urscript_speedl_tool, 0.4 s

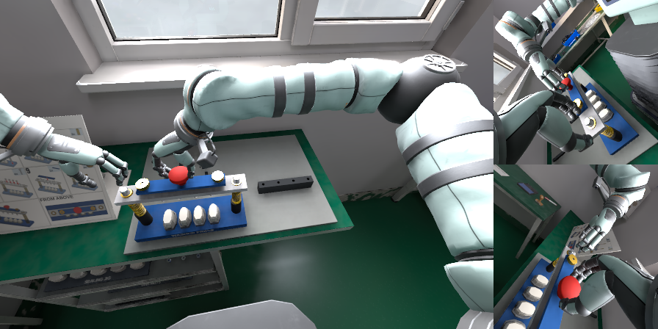R -138 328 256, 1 100 0, -99 1 11, 36, tips 12 16 104, 20 64 105, 5 64 105. L -281 328 233, 0 100 0, -97 0 -24, 39, tips 13 -14 104, 20 -65 105, 5 -65 106. Base. Head -9 41. Camera 551, 2 76 65, 100 -2 0

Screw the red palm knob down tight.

speedl(in_tool([0.000, 0.000, 0.003, 0.00, 0.01, 2.14]), a=5) # right
rq_move(187) # right
set_thumb([-0.001, -0.007, 0.001]) # right
set_index([0.002, 0.005, 0.000]) # right
set_middle([0.000, 0.004, 0.001]) # right
speedl(in_tool([0.000, 0.001, 0.000, 0.00, 0.00, 0.00]), a=5) # left
rq_move(132) # left
set_thumb([0.000, 0.000, 0.000]) # left
set_index([0.000, 0.000, 0.000]) # left
set_middle([0.000, 0.000, 0.000]) # left
set_base([0.000, 0.000, 0.000])
set_head([0.00, 0.00])
